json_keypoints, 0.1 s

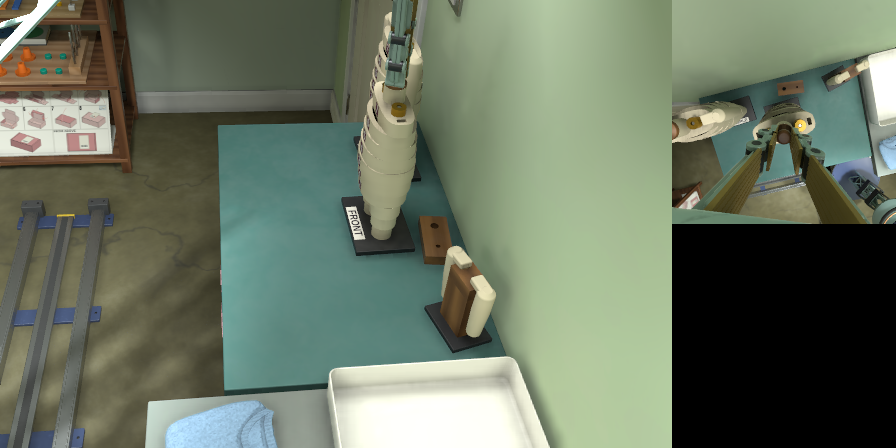R 1014 -138 368, 1 -1 -100, -88 -48 0, 24. Base. Camera 86 -809 1010, 57 48 -66, 68 -73 7
{"arm": {"points": [1013.4, -136.7, 487.6, 1033.6, -127.4, 367.7, 995.2, -148.5, 367.6]}, "base": [0.0, 0.0, 0.000]}

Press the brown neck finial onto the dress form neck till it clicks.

{"arm": {"points": [1013.7, -136.7, 490.5, 1028.2, -130.4, 370.5, 1000.9, -145.4, 370.5]}, "base": [0.0, -0.1, 0.000]}
